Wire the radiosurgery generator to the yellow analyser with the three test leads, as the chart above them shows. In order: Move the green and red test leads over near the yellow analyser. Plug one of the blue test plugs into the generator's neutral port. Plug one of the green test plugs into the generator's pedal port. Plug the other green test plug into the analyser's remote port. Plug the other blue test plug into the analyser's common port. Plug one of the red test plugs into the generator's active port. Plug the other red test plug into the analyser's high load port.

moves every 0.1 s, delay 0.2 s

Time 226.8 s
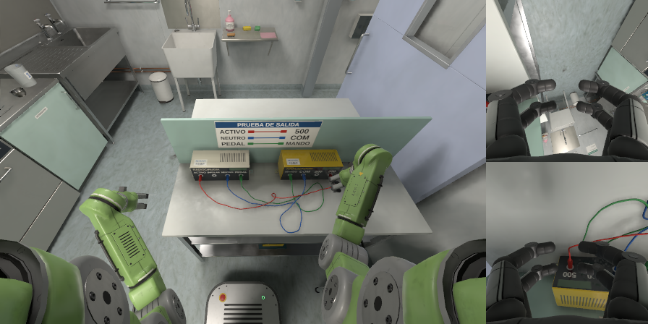C552 R607677347513597520401513502031t519477631i518523631m482523631r482477631e566642274 L392667331469582548405469492030t518523631i518477630m482477631r482523631e451649243 E500552

R498484470515499490500
R499486473513500491500
R499489479510500493500
R499493486507500496500
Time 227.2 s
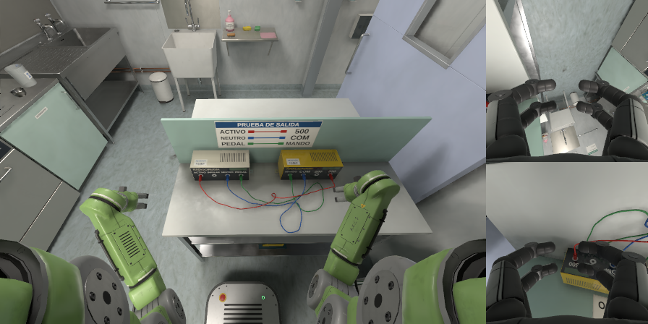C552 R607669335527587541404527506031t519477631i518523631m482523631r482477631e555649253 L392667331469582548405469492030t518523631i518477630m482477631r482523631e450649243 E500552

hold
hold
R501500500
hold
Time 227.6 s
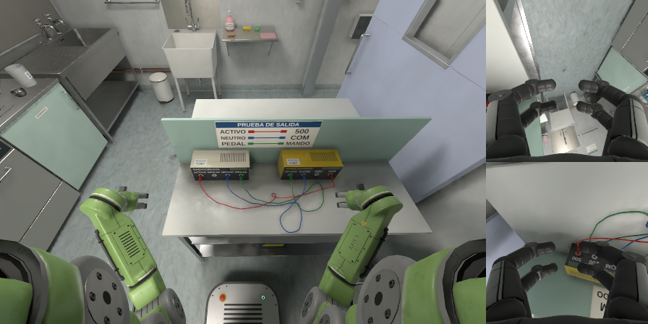C552 R607667331531582548405531509031t519477631i518523631m482523631r482477631e549650244 L392667331469582549405469492030t518523631i518477630m482477631r482523631e451649243 E500552

hold
hold
hold
hold
hold
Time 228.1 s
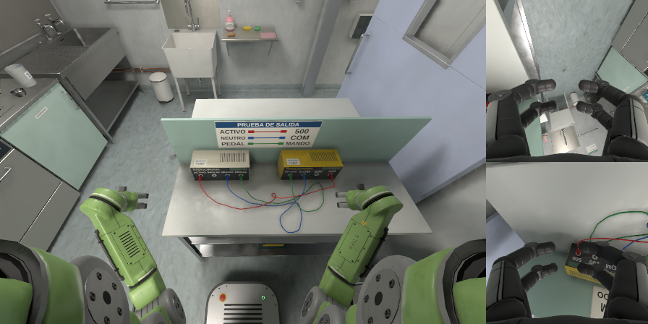C552 R607667331531582547405531508031t519477631i518523631m482523631r482477631e549650244 L392667331469582548405469492030t518523631i518477630m482477631r482523631e450649243 E500552

hold
hold
hold
hold
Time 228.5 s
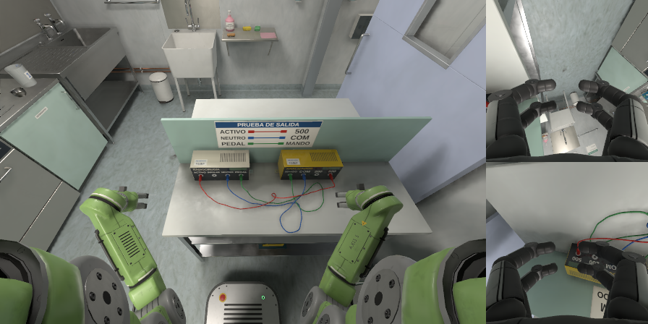C552 R607667331531582547405531508031t519477631i518523631m482523631r482477631e549650244 L392667331469582548405469492030t518523631i518477630m482477631r482523631e450649243 E500552

hold
hold
hold
hold
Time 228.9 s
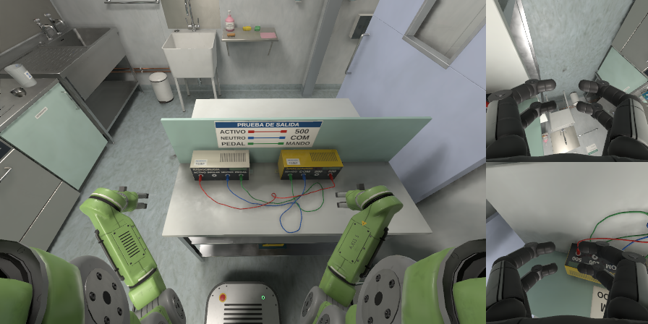C552 R607667331531582547405531508031t519477631i518523631m482523631r482477631e549650244 L392667331469582548405469492030t518523631i518477630m482477631r482523631e450649243 E500552

done
